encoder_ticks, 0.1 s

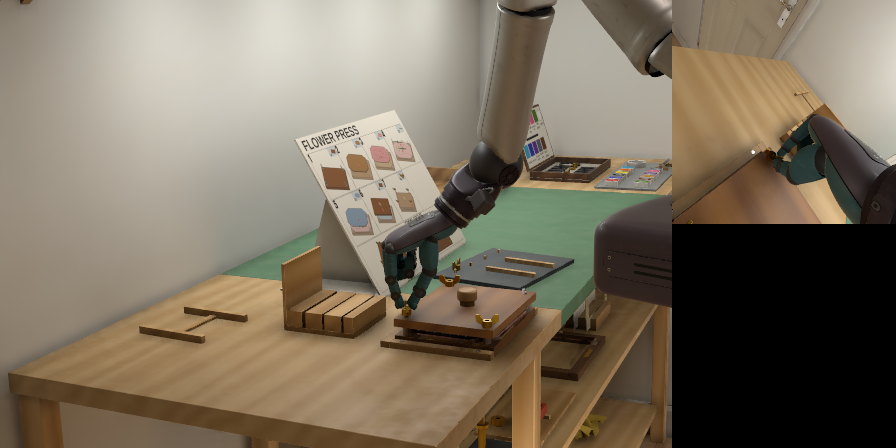R joints 2 50 -8 110 -76 -40 32, 528 50 62, 7 7 -99, 69 71 10, 0, tips 15 38 124, 16 55 126, 7 45 62, -11 43 56, -22 42 51. Torso joints 794. Base. Camera -477 1111 505, 72 -66 -22, -68 -73 -4
2065,2619,1953,3299,1186,1595,2410,0,15,38,124,16,55,126,7,45,62,-11,43,56,-22,42,51,794,0,0,2048

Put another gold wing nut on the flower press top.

2066,2620,1953,3300,1187,1594,2408,7,15,31,124,15,64,126,7,44,67,-11,41,59,-21,40,53,794,0,0,2048
